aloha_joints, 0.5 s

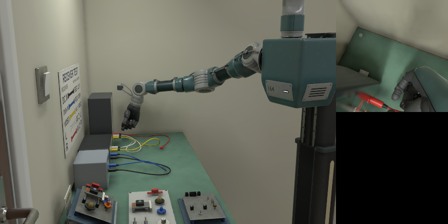R joints 24 67 -15 48 74 -63 81, 495 -667 66, 54 47 -70, -13 -77 -62, 6, tips 17 32 106, 18 63 108, 6 43 72, -10 41 63, -22 40 57. Torso joints 726. Base. Camera 834 922 495, -34 -92 -21, -94 35 -1
[0.422, 1.168, -0.259, 0.831, 1.299, -1.107, 1.413, 0.07, 0.017, 0.032, 0.106, 0.018, 0.063, 0.108, 0.006, 0.043, 0.072, -0.010, 0.041, 0.063, -0.022, 0.040, 0.057, 0.726, 0.000, 0.000, 0.000]

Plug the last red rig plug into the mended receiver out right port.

[-0.263, 1.395, 0.036, 1.174, 1.564, -0.883, 1.381, 0.07, 0.017, 0.032, 0.107, 0.018, 0.063, 0.108, 0.006, 0.043, 0.074, -0.010, 0.040, 0.066, -0.022, 0.040, 0.058, 0.726, 0.000, 0.000, 0.000]
